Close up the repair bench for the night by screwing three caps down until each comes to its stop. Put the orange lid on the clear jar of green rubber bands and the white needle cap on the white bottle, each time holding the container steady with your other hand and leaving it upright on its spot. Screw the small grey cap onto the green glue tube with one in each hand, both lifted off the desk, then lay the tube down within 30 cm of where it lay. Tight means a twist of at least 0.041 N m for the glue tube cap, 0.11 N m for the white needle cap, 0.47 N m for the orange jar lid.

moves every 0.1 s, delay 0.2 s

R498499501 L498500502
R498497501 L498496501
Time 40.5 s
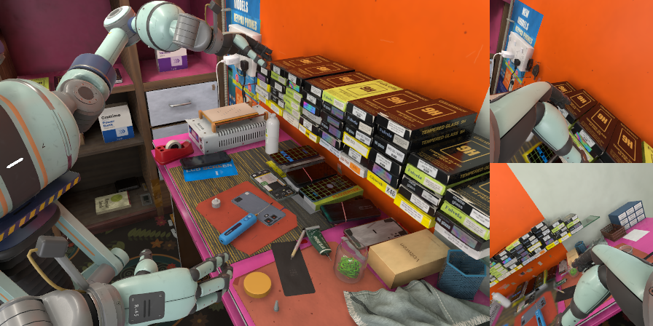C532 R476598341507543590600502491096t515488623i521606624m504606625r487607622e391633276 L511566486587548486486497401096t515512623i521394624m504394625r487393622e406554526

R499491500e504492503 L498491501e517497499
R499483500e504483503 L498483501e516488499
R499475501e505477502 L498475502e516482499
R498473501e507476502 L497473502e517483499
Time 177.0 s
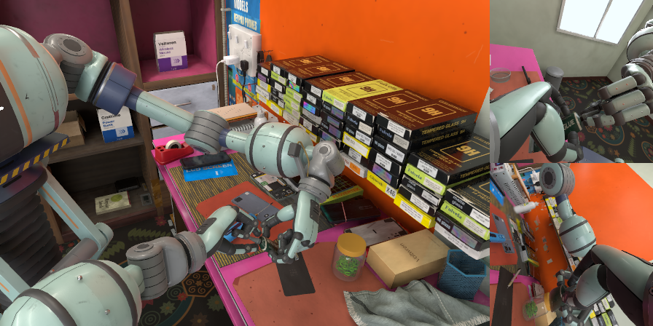C532 R503620373575562522521446582004t515534625i516562625m507545567r490541559e417577277 L508627375425565491477487597018t516476607i517431608m506455563r490457555e471600449

R500497500
hold
Rt500498500m500500502r500500502
hold
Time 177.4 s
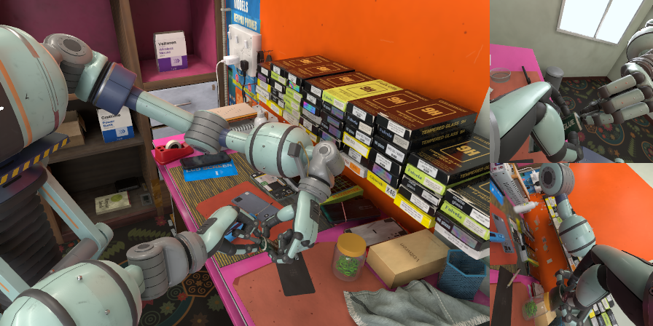C532 R503620372575562522521446582004t515534625i516561625m507544567r490541559e417577277 L508627375425565491477487597018t516476607i517431608m506455563r490457555e471600449

hold
Rt500506499i500497500m500499506r500499505
Ri500496500r500499505
Rt500506500i500496500
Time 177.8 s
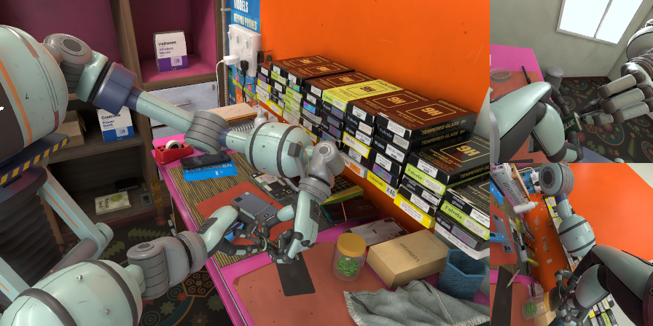C532 R503620372575562522521446582004t515533625i516560625m507544569r490541562e417576277 L508627375425565491477487597018t516476607i517431608m506455563r490457555e471600449

Rt500501500i500499500 Lt501494498
Rt501505498i501495498r500500499
Rt501510496i502491496m500500497r500500497
Rt501512496i502489496
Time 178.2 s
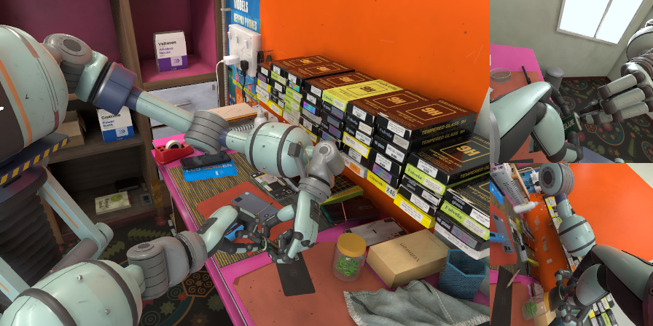C532 R503620372575562522521446582001t515535625i516558626m507543574r490540566e417576277 L508627375425565491477487597018t516476607i517432608m506455563r490457555e471600449

Ri501491497m500500497r500500497
Rt502509497i501493498m500500497r500500497
Rt502505498i500497499m500500497
Rt502504499i500498500m500500497r500500497
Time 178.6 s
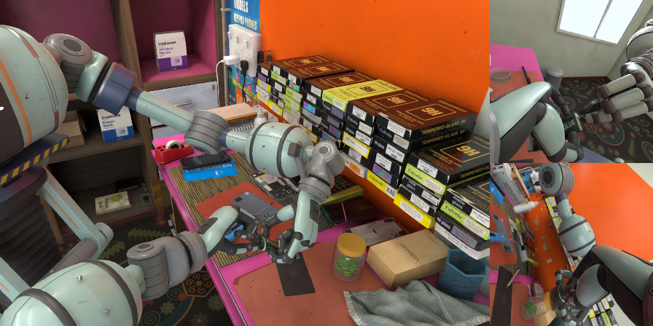C532 R503620372575562522521446582000t514537624i516556625m507544570r490540562e417577277 L508627375425565491477487597018t517476607i517432608m506455563r490457555e471600449

Rm500500497r500501498
hold
hold
hold
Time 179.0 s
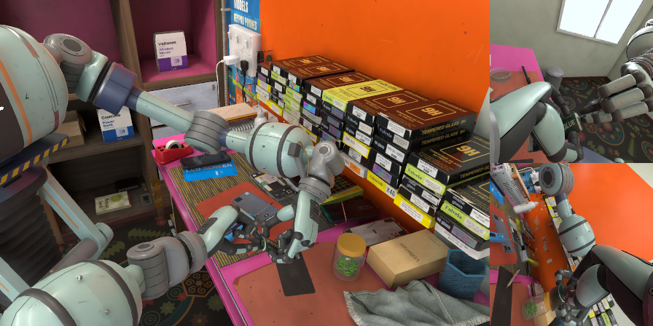C532 R503620372575562522521446582000t514536624i516557625m507544566r490541559e417576277 L508627375425565491477487597018t517476607i517432608m506455563r490457555e471600449

Rt501503499i500499499
Rt500501500i500501500
Rt500499500
Ri500501500
Rt501499500i500501500
Rt501499500i500502500
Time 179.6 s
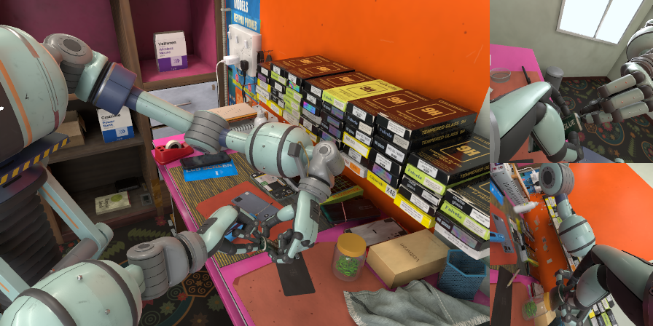C532 R503620372575562522521446582001t514534624i516558625m507544566r490541559e417576277 L508627375425565491477487597018t517476607i517432608m506455563r490457555e471600449

Rt500498500
hold
R498499501
Ri499502500m500500502r500499502
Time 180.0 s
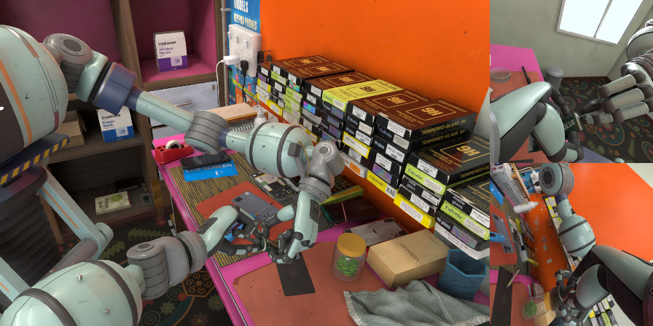C532 R503620372575562522521446582004t514533624i516559625m507544566r490541559e417576277 L508627375425565491477487597018t517477607i517432608m506455563r490457555e471600449

R497500501t501500500m500499503r500499504
Rm500498504r500499505
Rm500499504r500500504
R499498501r500500503
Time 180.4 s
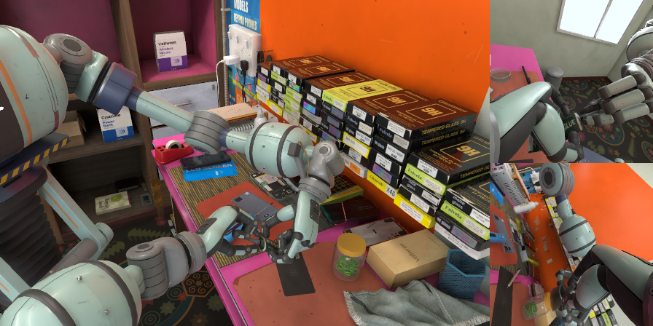C532 R503620372575562522521446582005t514532624i515561625m507543569r490540563e417577277 L508627375425565491477487597018t517477607i517432608m506455563r490457555e471600449

Rm499500502
Rm499501502
Rr500500501
Rt500504500i500497500m500501502
Rt500505500i500495500
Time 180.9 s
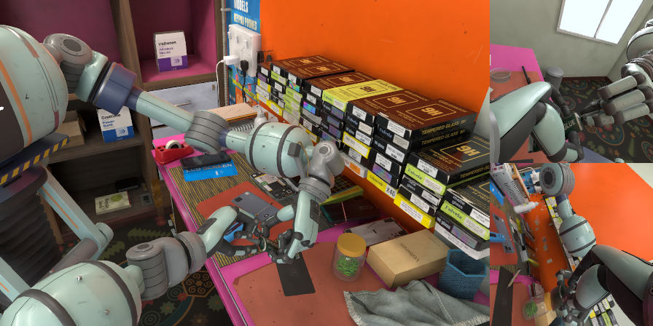C532 R503620372575562522521446582005t515532624i515562625m506543573r490540566e417577277 L508627375425565491477487597018t517477607i517432608m506455563r490457555e471600449

R498499502
Rt501500500i501495500
Rt501504499i501497499
Rt501509497i501493497m500500498r500500498
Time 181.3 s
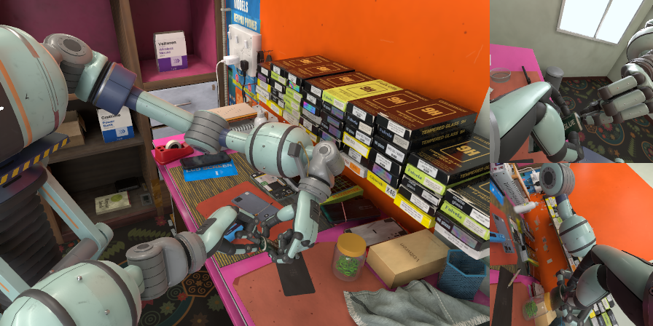C532 R503620373575562522521446582002t514534625i516558626m506543574r490540566e417577277 L508627375425565491477487597018t517477607i517432608m506455563r490457555e471600449

Rt501511497i501493497m500500497r500500497
Rt501511497i501492498
Ri501493498m500500497r500500497
Rm500500497r500500497
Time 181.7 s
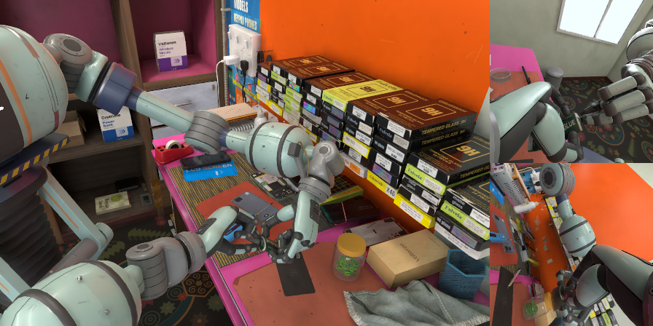C532 R503620373575562522521446582000t515535624i516557625m506543572r490540564e417577277 L508627375425565491477487597018t517477607i517432608m506455563r490457555e471600449

Ri501492497m500500497
R499498501t501506498i501495498m500500497r500500497
Rt501504499i501497499m500500497r500501498
Rt501505499m500501498
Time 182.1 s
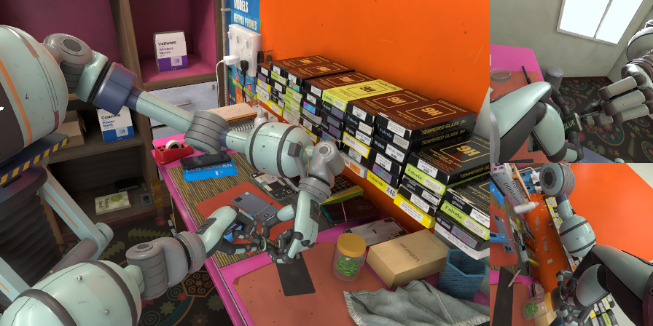C532 R503620373575562522521446582000t515536624i516557625m506543568r490540560e417577277 L508627375425565491477487597018t517476607i517432608m506455563r490457555e471600449

Ri500497499
Rm500500501r500500501
hold
hold
Rt501507498i501494499
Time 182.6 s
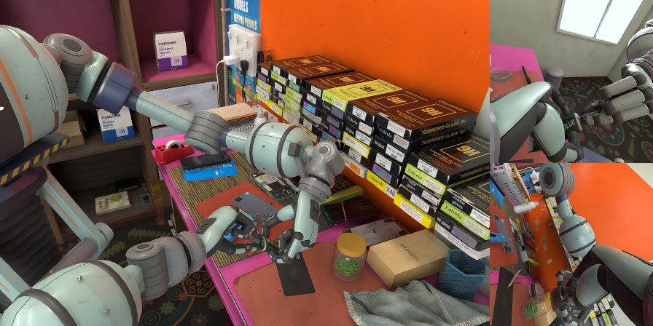C532 R503620373575562522521446582000t515535625i516557625m506544567r490541560e417577277 L508627375425565491477487597018t517476607i517432608m506455563r490457555e471600449

Rt501508497i501494498m500500499r500501499
Ri501493498m500501498
R498498501501501500500r500501498
R498498501505504501500m500500498
R498499501510508503500
R498499501514511504500
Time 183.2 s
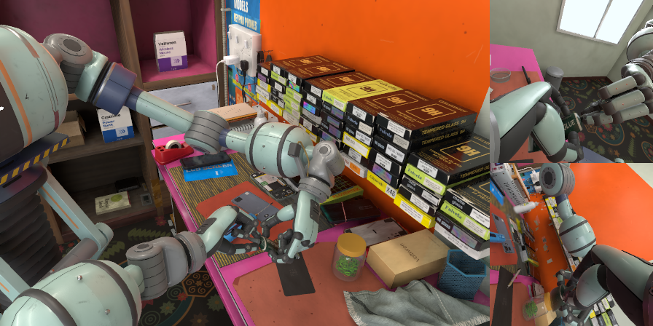C532 R503620373575562522522445581000t515536624i516557625m506545566r490542558e417578277 L508627375425565491477487597018t517477607i517432608m506455563r490457555e471600449

R499498501516513504500
R499499501518515504500
R498499502519516505500
R498498502521518506500t503509498i501493498
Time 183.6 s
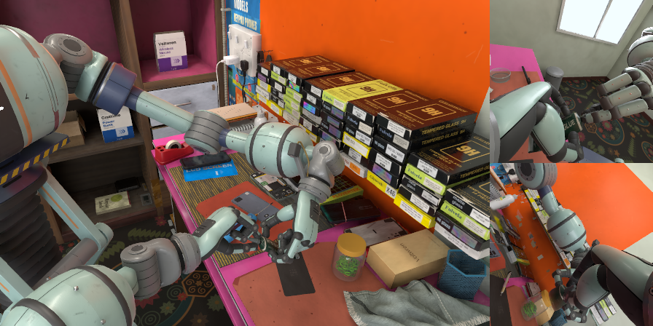C532 R503620373575563522538432563000t514536624i516557625m507544565r490542558e413589279 L508627375425565491477487597018t517477607i517432608m506455563r490457555e471600449

R498498501523519506500t504511497i502492497m500501499r499501499
R498499501525520506500t504512497i502490497m500501498r499501498
R498499501526521506500t504514496i502489496
R499498502526522507500t504515495i501487495r500500499
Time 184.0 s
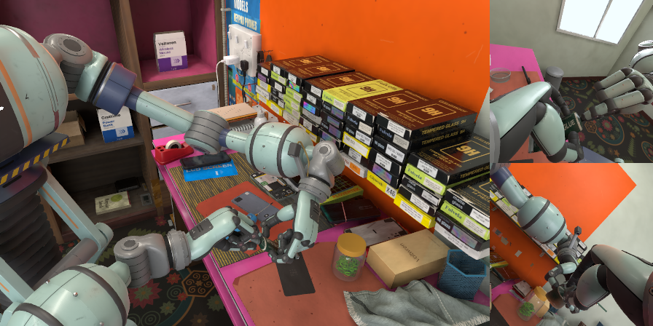C532 R502620372574563522557423527000t514536624i517556625m507545564r490543557e410603285 L508627375425565491477487597018t517477607i517432608m506455563r490457555e471600449

R499498502526522507500t504516494i502486494
R499499502525521506500
R498499501524520506500t504514495i502488495
R498500501522519506500t504511497i501492497
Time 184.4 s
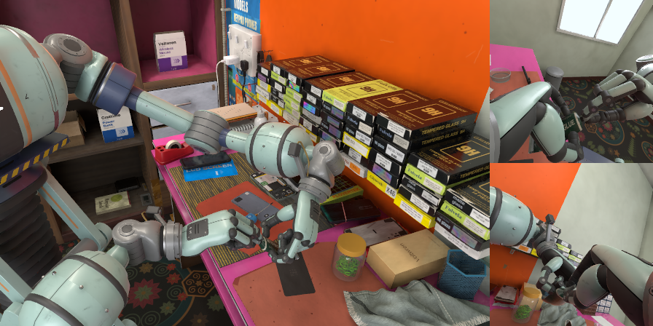C532 R502620372575563522566428478000t514538624i516555625m507545563r489543556e407616298 L508627375425565491477487597018t517476607i517432608m506455563r490457555e471600449

R499500501520517506500t504509497i500494498m500499501r500499501e504513531
R500500502518515505500t504507498i501495499m500499502r500499502
R500499502516514504500t503506498i500496499m500499503r500499503
R499499502514513504500
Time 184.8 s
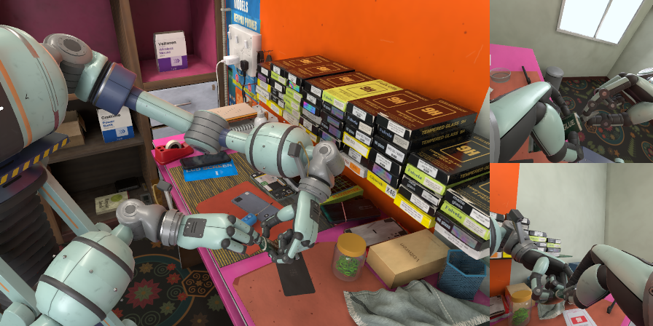C532 R502621372575563522562447441000t515538624i516555625m507545563r490543556e406623310 L508627375425565491477487597018t517476607i517432608m506455563r490457555e471600449

R499500501513511504500m500500503r500499502
R499500501508506502500
Ri501495498r500500501
hold
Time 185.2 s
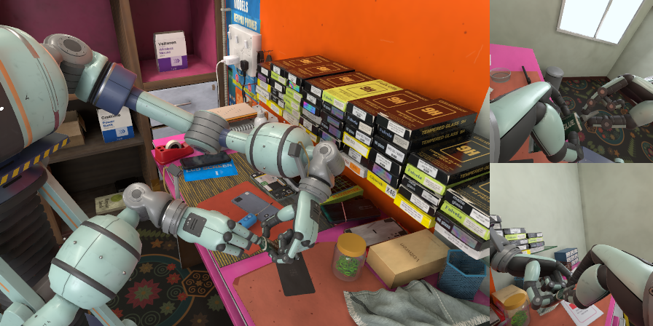C532 R502621372575563522552465422000t515537624i516556625m507544567r490541559e406626319 L508627375425565491477487597018t517476607i517432608m506455563r490457555e471600449

hold
Rt501503499i500498499
Rt500499500i500500501
Ri500501500
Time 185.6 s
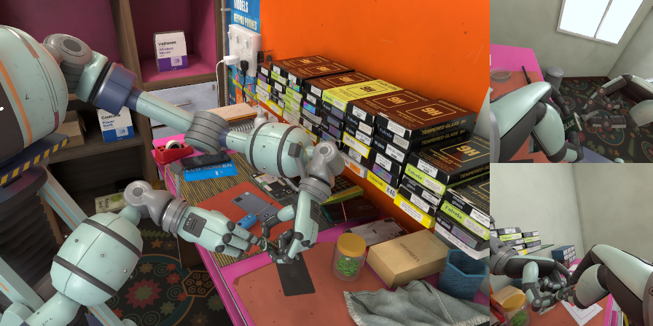C532 R502621372575562522552465422000t515537624i516556625m507544568r490542560e406626319 L508627375425565491477487597018t517476607i517432608m506455563r490457555e471600449

Rt500499500
Ri500501500
Rt501499500i500502500
Rt501497500i499503500
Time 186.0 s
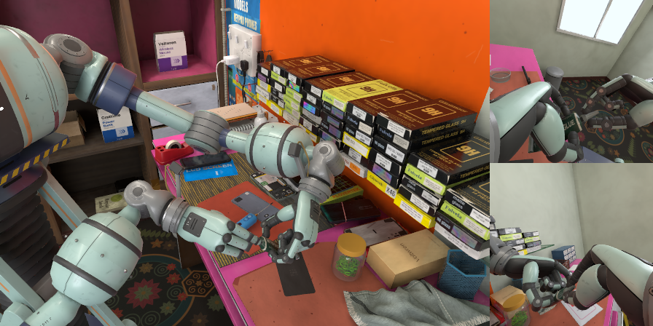C532 R502621372575562522552465422000t515536624i516557625m507544568r490542560e406626319 L508627375425565491477487597018t516476607i517432608m506455563r490457555e471600449

Rt501497500i499503500
R499499501t501497500
Rt500499500m500500501r500499501
Ri500501500m500500502r500499503
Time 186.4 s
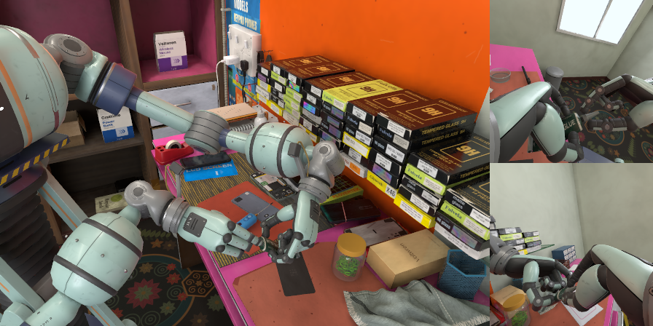C532 R502621373575562522552465422005t516532624i516560625m507544568r490542560e406626319 L508627375425565491477487597018t517476607i517432608m506455563r490457555e471600449

Ri500501500r500499504
R499499501i500501500m500500502r500499504
R500500501m500500502
R501501501r500500502
R501501501m499500502
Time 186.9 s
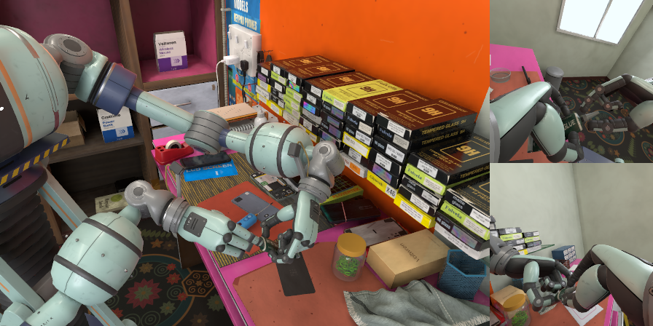C532 R502621373575562522552465422005t516532624i516561625m507544570r490540564e406626319 L508627375425565491477487597018t517476607i517432608m506455563r490457555e471600449

Rm499500502
hold
Rm500500502
hold
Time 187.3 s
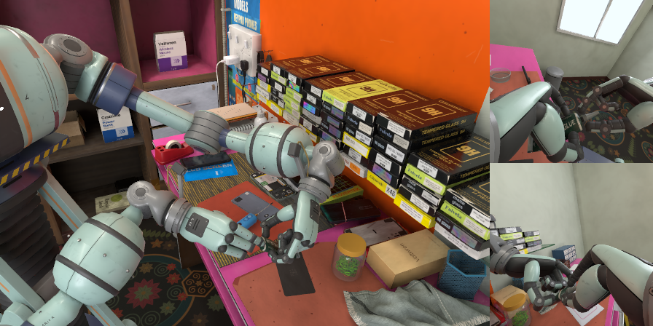C532 R503621373575562522552465422005t516532624i516561625m506544574r490540566e406626319 L508627375425565491477487597018t517476607i517432608m506455563r490457555e471600449

hold
hold
R499500500
hold
R499500500
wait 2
R499500500t499502500i500497500
R498501500t499504500i500495500
hold
Rt500504500i501495500
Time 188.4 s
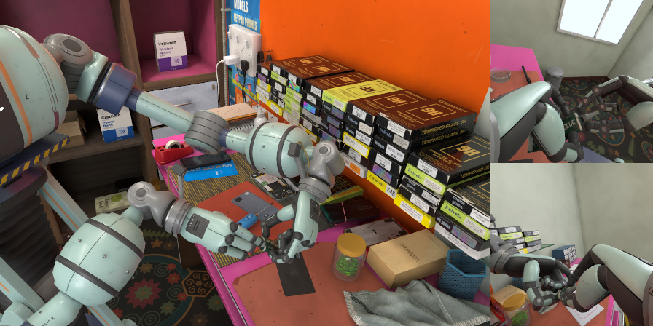C532 R503622373575562522552465422004t515533624i516560625m506544574r490540566e406626319 L508627375425565491477487597018t517476607i517432608m506455563r490457555e471600449

Rt500501499i500498499
Rt501505498i501494498m500500498r500500498
Rm500500497r500500497
Rt501506498i501494498
Rm500500497r500500497
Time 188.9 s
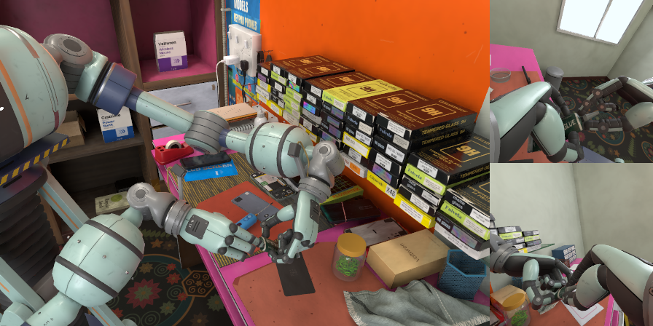C532 R503622372575562522552465422001t515535624i516557625m506544572r490540564e406626319 L508627375425565491477487597018t517477607i517432608m506455563r490457555e471600449

Rt500506499m500500497r500500497
Rm500500497
Rm500500497r500501498
Rt501507498i501493498
Rt502513496i502488496m500500498r500501498
Rt502517494i503484494m500500497r500501498
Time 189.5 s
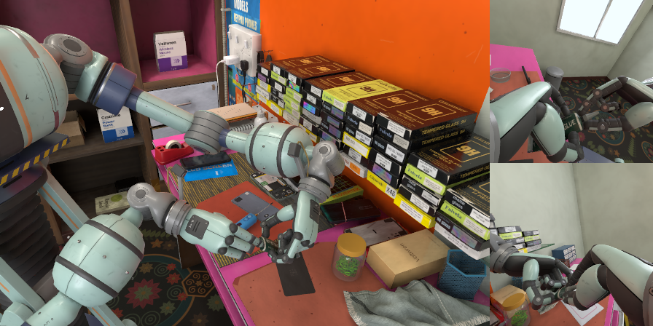C532 R503622373575562522552465422000t515535624i516556625m506544568r490541560e406626319 L508627375425565491477487597018t517477607i517432608m506455563r490457555e471600449

Rr500501498
R499499501501501500500t502517494i503483493m500500497r500501498
R499499501504504501500r500501498
R498499500507506502500
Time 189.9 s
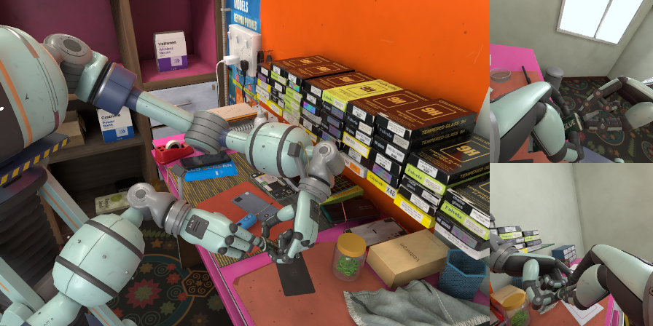C532 R503622373575562522552465422000t515536624i517556625m506545565r489542557e406626319 L508627375425565491477487597018t517477607i517432608m506455563r490457555e471600449

R498500500511509503500e504499514
R499499501513511504500
R499499500515512504500e508498519
R499500500516513504500e513494513
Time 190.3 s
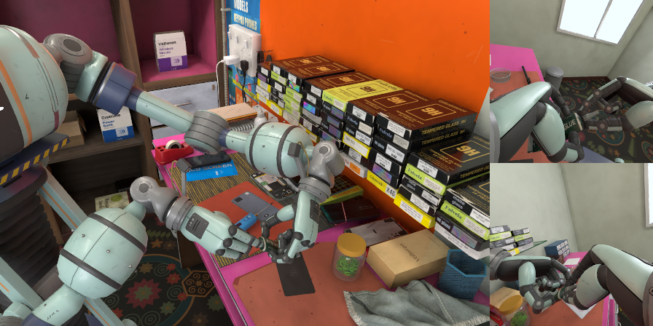C532 R503622373575562522543480412000t514536624i517556625m506545564r489543556e406627325 L508627375425565491477487596018t517477607i517432608m506455563r490457555e471600449

R499500500517514505500t505516494m500501499e518488508
R499498500517514505500e519485506
R498499500516513505500e516487505
R498499500514512504500e514489504
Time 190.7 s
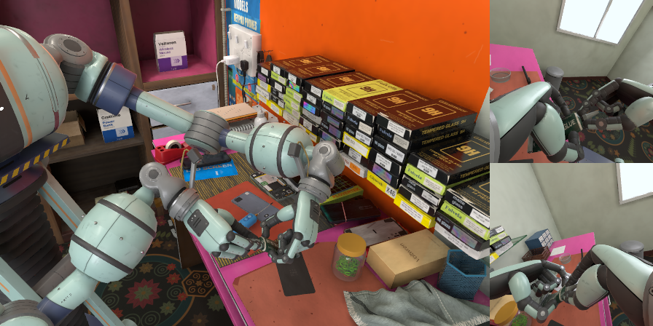C532 R503622373575562522525505403000t515536624i517556625m506545563r489543556e411624330 L508627375425565491477487596018t517476607i517432608m506455563r490457555e471600449

R499499500511510503500e513490503
R499499500509508503500e510491503
R499499500505505502500
hold
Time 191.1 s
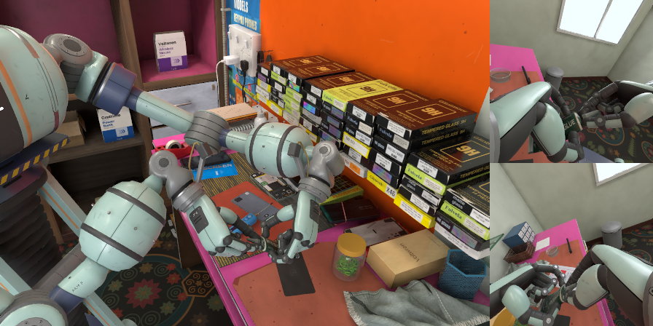C532 R503622373575563522509523403000t516536624i517556625m506546563r489543556e416621331 L508627375425565491477487596018t517476607i517432608m506455563r490457555e471600449

R499499500500500500500
hold
hold
R498500501503502500500
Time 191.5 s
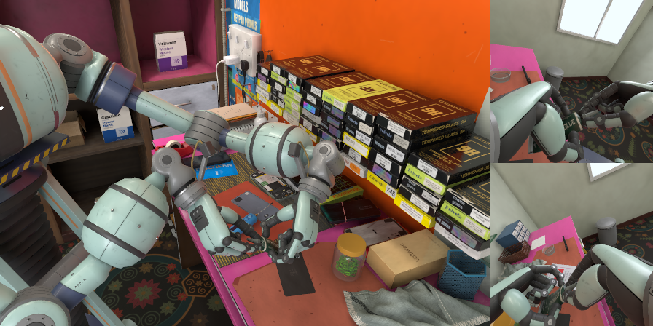C532 R503622373575563522507525403000t516536624i517556625m506546563r489543556e416620332 L508627375425565491477487596017t518476607i517432608m506455563r490457555e471600449

R498500501505504501500
R498499501507506502500
R499499501507507502500
R499499501508507502500
